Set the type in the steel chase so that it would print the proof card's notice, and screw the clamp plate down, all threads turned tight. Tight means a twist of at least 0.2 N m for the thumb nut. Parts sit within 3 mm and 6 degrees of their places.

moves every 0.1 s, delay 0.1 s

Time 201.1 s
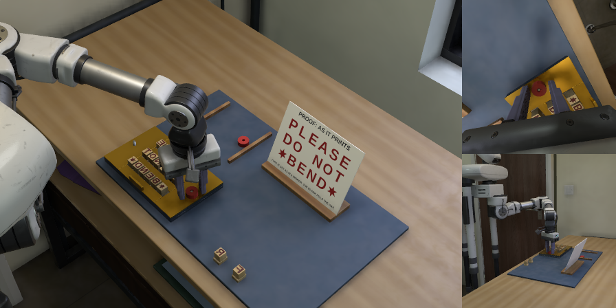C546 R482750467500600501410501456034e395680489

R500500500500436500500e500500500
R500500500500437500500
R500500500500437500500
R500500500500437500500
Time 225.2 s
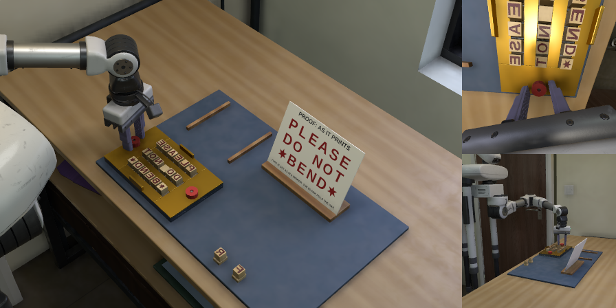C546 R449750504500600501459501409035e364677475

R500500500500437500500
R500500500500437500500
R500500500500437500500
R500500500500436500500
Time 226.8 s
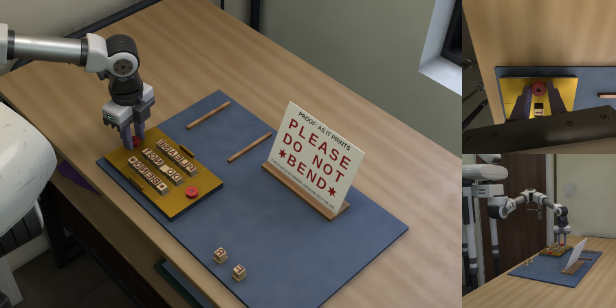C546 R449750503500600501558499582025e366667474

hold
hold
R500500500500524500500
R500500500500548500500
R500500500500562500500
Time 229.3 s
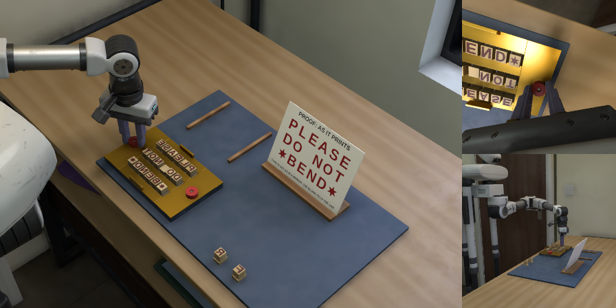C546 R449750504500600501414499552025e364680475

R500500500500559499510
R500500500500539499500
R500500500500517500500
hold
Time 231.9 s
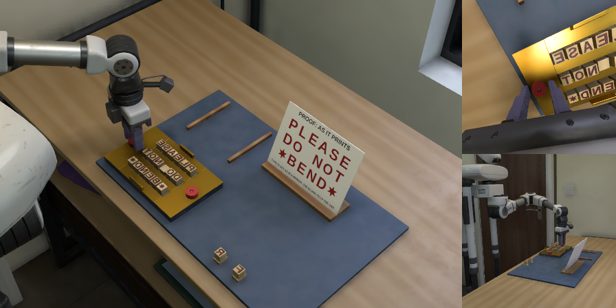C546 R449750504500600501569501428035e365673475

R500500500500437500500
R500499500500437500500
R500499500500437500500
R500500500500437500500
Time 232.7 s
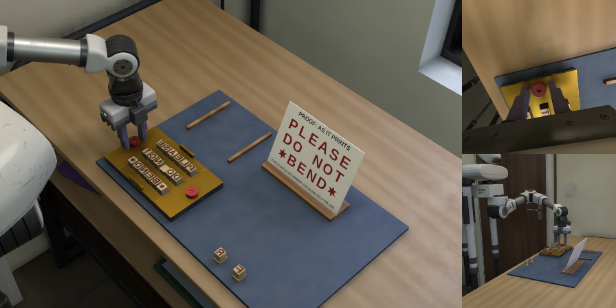C546 R449750504500600501569499572035e366668475

hold
hold
R500500500500500500500
hold
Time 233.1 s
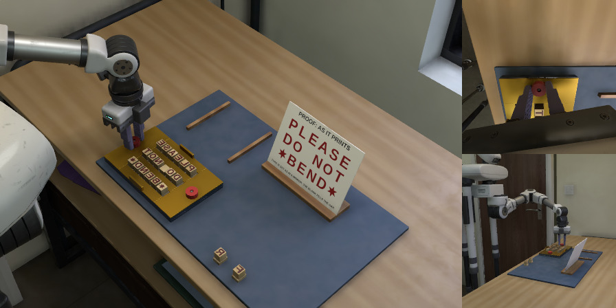C546 R449750503500600501558499582024e366668475

hold
R500500500500524500500
R500500500500548500500
R500500500500562500500
R500500500500563500500
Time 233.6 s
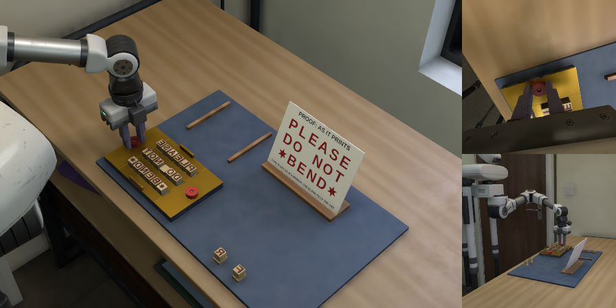C546 R449750503500600501591500542024e366669475

R500500500500564500500
R500500500500563500500
R500500500500563500500e499510501
R500500500500563500500
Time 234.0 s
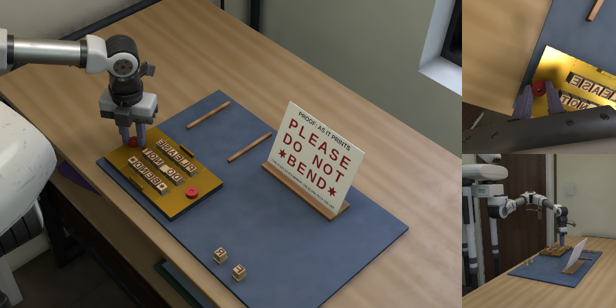C546 R449750503500600501591500458024e365672475

R500500500500564500500
R500500500501564499500
R500500500501563499500
R501500500500563500500
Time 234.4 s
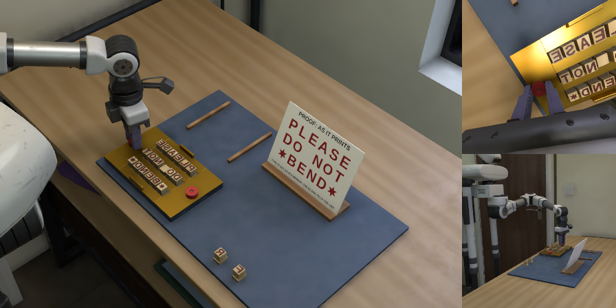C546 R449750504500600501527501404024e364675475

R501500500500563500500
R501500500500563500500
R500500500500563499500
R500500500500564499500
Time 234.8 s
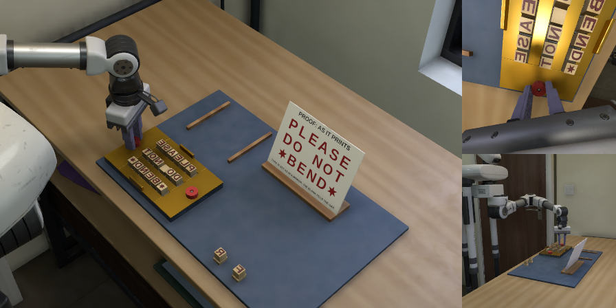C546 R449750504500600501444501417024e364677475

R501500500500564500500
R501500500501563500500
R501500500500563499500
R500500500500563500500
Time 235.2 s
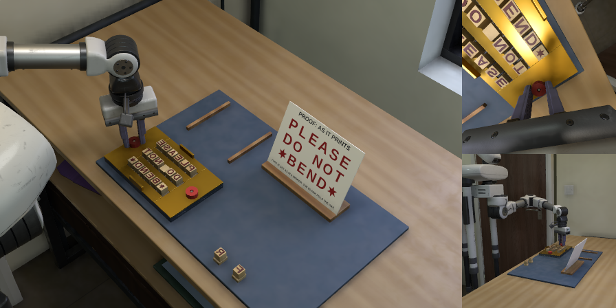C546 R449750504500600501401500489024e364678475

R500500500500564500500
R500500500500564499500
R500500500500563499500
R500500500500559499510
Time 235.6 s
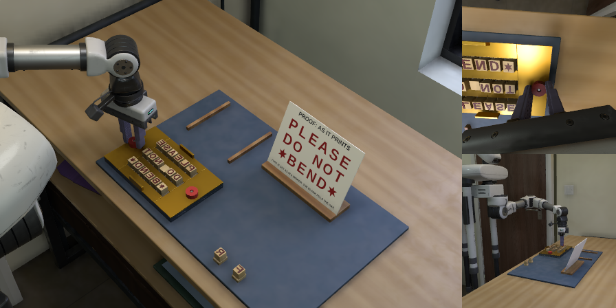C546 R449750504500600501428499569024e364680475

R500500500500539500500
R500500500500517500500
hold
hold
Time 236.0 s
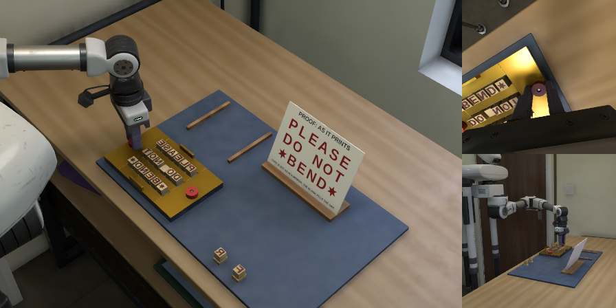C546 R449750504500600501456499590031e364680475

hold
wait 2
R500500500500476500500e499504500
R500500500500452500500
R500500500500438500500
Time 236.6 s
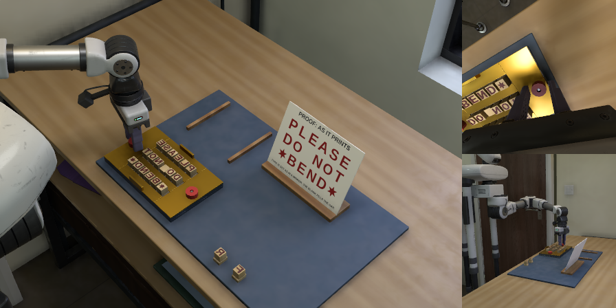C546 R449750504500600501439499579034e363681475

R500500500500437500500
R501500500500436500500
R500500500500436500500
R500500500499437500500
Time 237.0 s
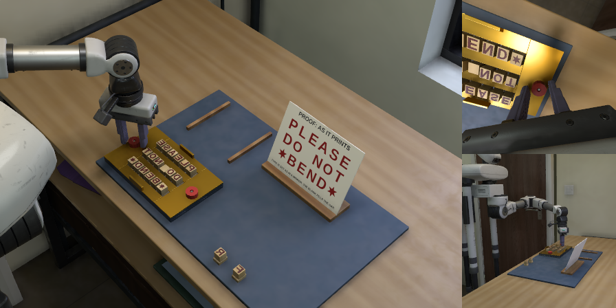C546 R449750504500600501400500505034e364679475

R500499500499437500500
R500500500500437500500
R500500500500437500500
R500500500500437500500
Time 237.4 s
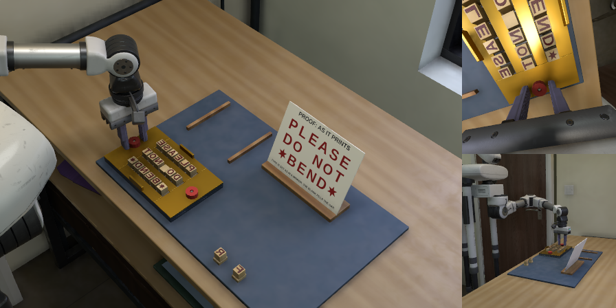C546 R449750504500600501432501427034e364677475

R500499500500437500500e501498500
R500500500500437500500
R500500499500437500500
R500500500500436500500
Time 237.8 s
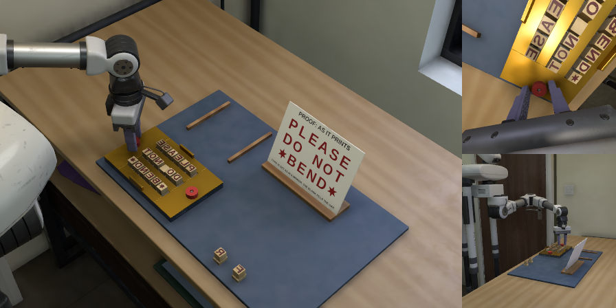C546 R449750504500600501511501401034e364676475

R500500500500436500500
R500500500500437500500
R500500500500437500500
R500500500499437500500
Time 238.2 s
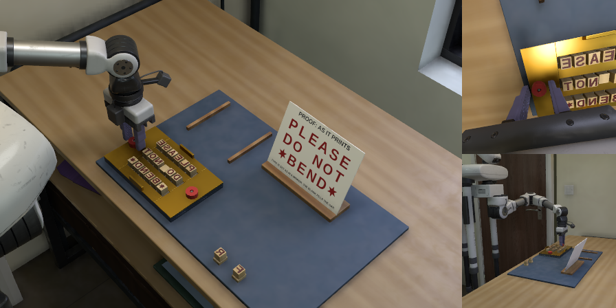C546 R449750504500600501583501445034e365673475

R500500500500437500500
R500500500500437500500e502496500
R500500500500437500500
R500500500500436500500
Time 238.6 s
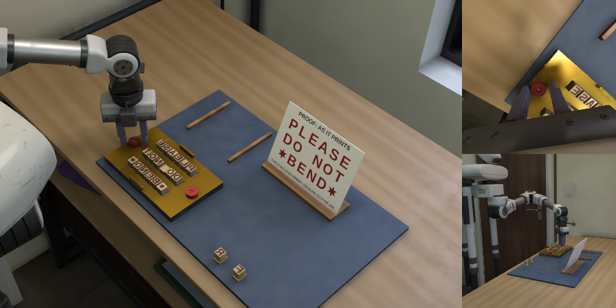C546 R449750504500600501596500528034e365671475

R500500500500440500466
R500500500500461500500
R500500500499484500500
hold
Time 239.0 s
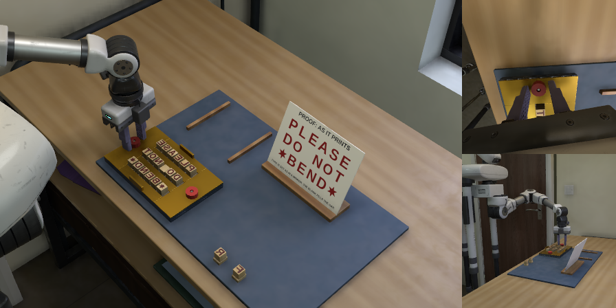C546 R449750504500600501558499581026e366668475

R500500500500500500500
hold
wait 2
R500500500500523500500
R500500500500546500500
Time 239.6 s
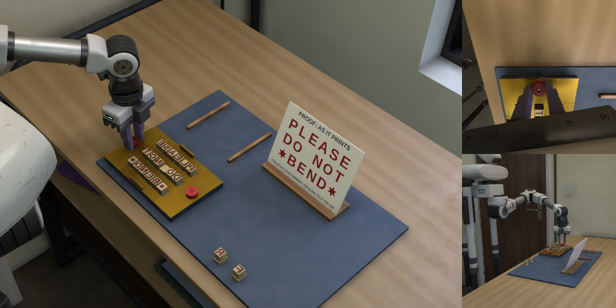C546 R449750504500600501558499582024e366668475

R500500500500559500500
R500500500500559500500
R500500500500560500500
R500500500500560500500
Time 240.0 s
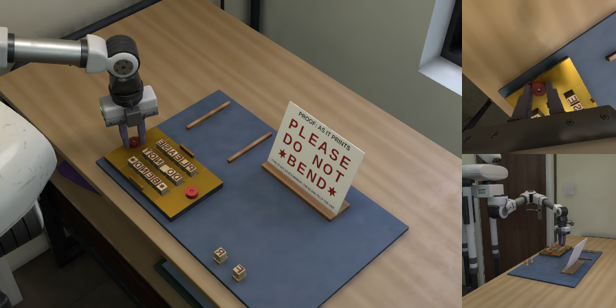C546 R449750504500600501599500516024e366671475

R500500500500560499500
R500500500500560499500e497510500
R500500500500560499500
R500500500500560499500
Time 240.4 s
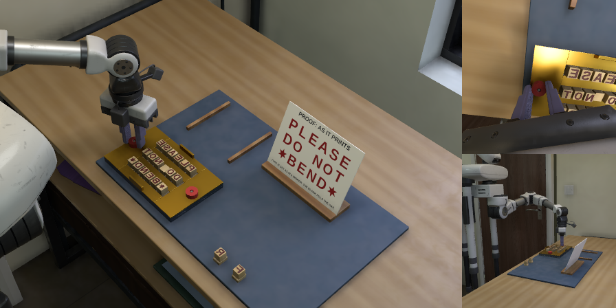C546 R449750504500600501584501446024e365673475

R500500500500560499500
R500500500500560500500
R500500500500560500500
R500500500500560500500
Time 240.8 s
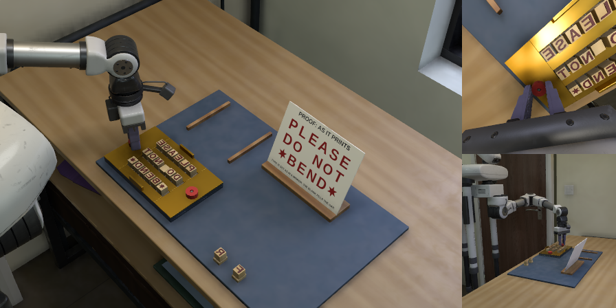C546 R449750504500600501518501402024e364675475

R500500500500560500500
R500500500500560500500
R500500500500560500500
R500500500500559500500
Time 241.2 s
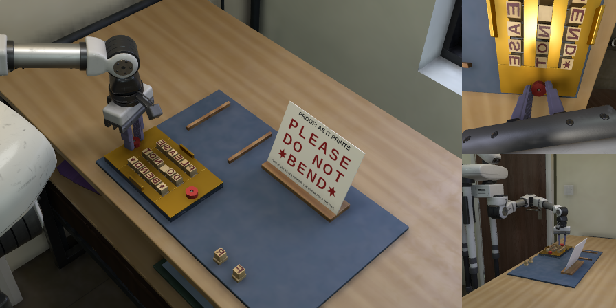C546 R449750504500600501432500426024e364677475

R500500500500555499500
R501500500500550499500e499507500
R501500500500547500500
R500500500500546500500
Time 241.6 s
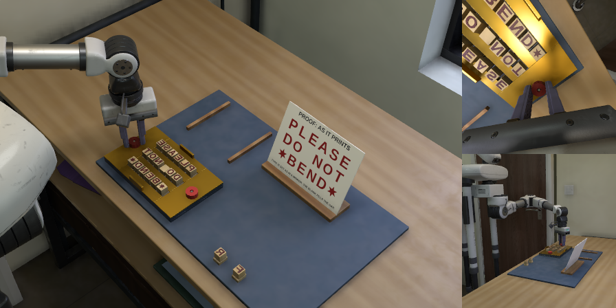C546 R449750504500600501402500482024e364679475

R500500500500546500500
R500500500500544500500
R500500500500530500500
hold
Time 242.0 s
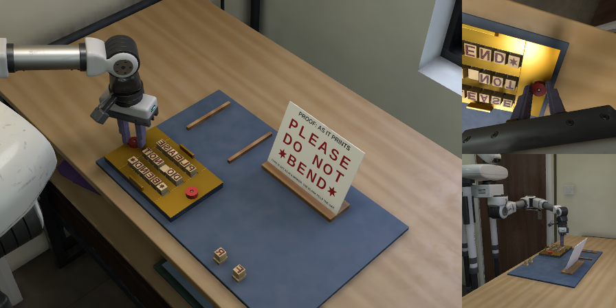C546 R449750504500600501412499547025e364680475

R501500500500503500500
hold
hold
R500500500500510500500
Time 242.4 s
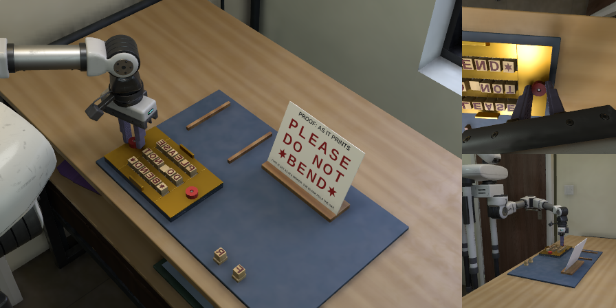C546 R449750504500600501415499552024e364680475

R500500500500518499500
R500500500500515499500
R500500500500507500500
hold
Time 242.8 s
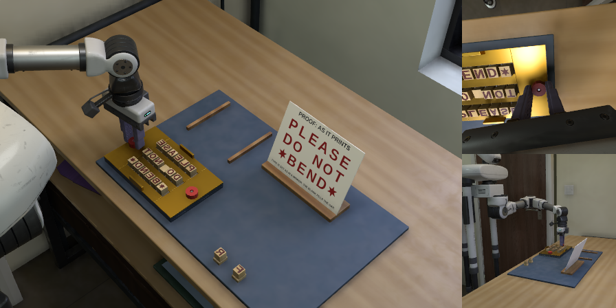C546 R449750504500600501424500565024e363680475

hold
R500500500500501500511
hold
hold
hold
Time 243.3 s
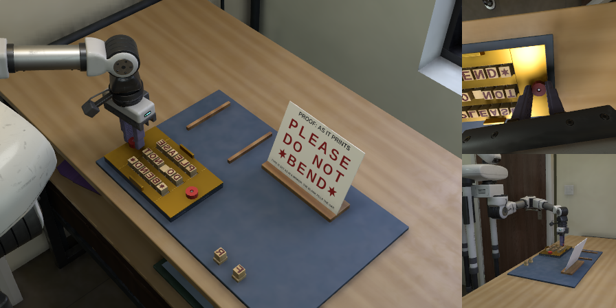C546 R449750504500600500425500566031e364680475

hold
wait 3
R500493500
R500484499500500500540
R498472493501500500540
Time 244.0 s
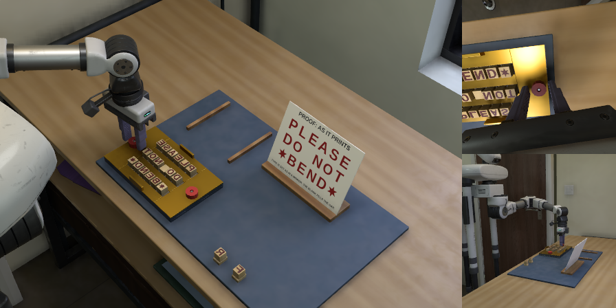C546 R449749504500600500425500566035e363679475

R495464486500500500540
R493456480500500500540
R492452478500500500539
R493454479
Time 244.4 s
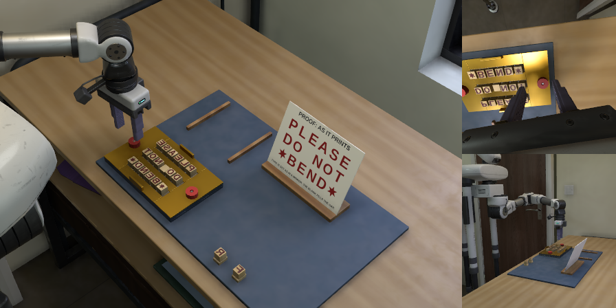C546 R447734498500600501425499566062e360670470

R494461482
R497476489
hold
hold
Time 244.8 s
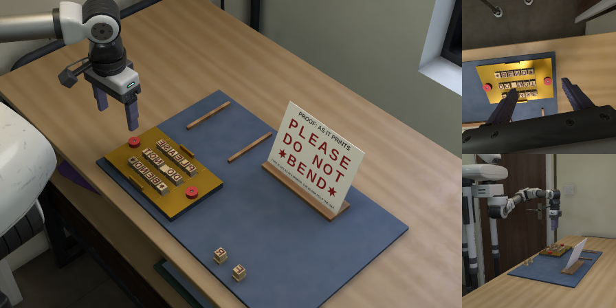C546 R445720491500600501425499566079e357665467

R500501500
hold
hold
hold
